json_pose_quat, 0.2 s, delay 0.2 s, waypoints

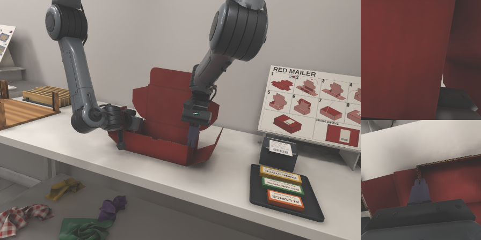R 175 -130 69, -26 0 -96, 0 100 0, 2. L 240 109 71, 93 0 -36, 1 100 0, 2. Base. Camera -574 -298 398, 91 27 -31, 31 -94 11
{"right": {"position": [0.175, -0.130, 0.069], "rotation": [0.133, 0.000, -0.991, 0.001], "gripper": 0.002}, "left": {"position": [0.240, 0.109, 0.071], "rotation": [0.564, 0.003, 0.826, 0.000], "gripper": 0.002}, "base": [0.000, 0.000, 0.000]}

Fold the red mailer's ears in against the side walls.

{"right": {"position": [0.176, -0.128, 0.069], "rotation": [0.122, -0.005, -0.992, -0.001], "gripper": 0.024}, "left": {"position": [0.237, 0.109, 0.068], "rotation": [0.569, 0.003, 0.822, -0.001], "gripper": 0.000}, "base": [0.000, 0.000, 0.001]}
